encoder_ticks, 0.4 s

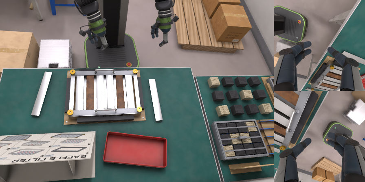R joints -6 -8 96 21 -53 146, 464 -148 131, 1 0 -100, -84 -54 -1, 43, tips 0 -31 145, 12 29 147, -12 29 147. L joints -14 -8 97 -22 -54 -144, 461 161 131, 0 0 -100, 97 25 0, 43, tips 0 31 146, 12 -29 146, -12 -29 146. Torso joints 840. Base. Camera 1092 -191 877, -42 21 -88, 20 97 14
1981,1960,3143,2289,1441,3711,43,0,-31,145,12,29,147,-12,29,147,1889,1954,3149,1797,1430,407,43,0,31,146,12,-29,146,-12,-29,146,840,0,0,2048

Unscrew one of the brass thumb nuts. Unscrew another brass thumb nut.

1982,1962,3142,2288,1438,3712,43,0,-31,145,12,30,147,-12,30,147,1888,1955,3149,1797,1430,407,43,0,31,145,12,-29,146,-12,-29,146,840,62,-19,2034
